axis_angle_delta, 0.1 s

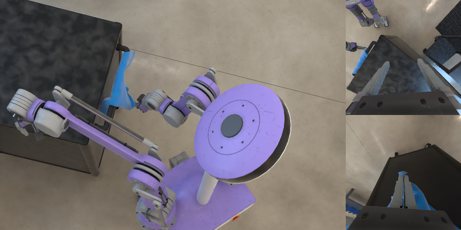R 375 -15 705, 32 13 -94, -39 92 0, 3. L 367 401 1159, 0 0 -100, 0 100 0, 80. Camera -129 363 2676, 19 -24 -95, -53 -84 10

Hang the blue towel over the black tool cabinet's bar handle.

right position: 0.0 0.0 0.1; gripper: 0.5
